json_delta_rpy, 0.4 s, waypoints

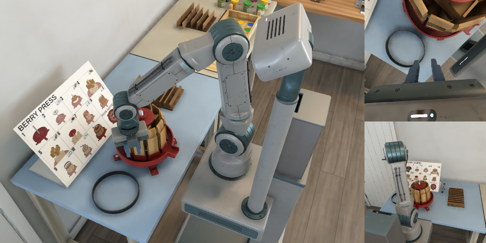R 362 186 195, 0 -1 -100, -74 -67 0, 26. Base. Camera -96 795 1146, 28 -62 -73, -91 -40 0

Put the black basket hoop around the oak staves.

{"arm": {"position": {"x": -12.1, "y": 18.9, "z": -114.3}, "rotation": {"roll": 0.2, "pitch": 0.0, "yaw": -3.3}, "grip": 0.18}}
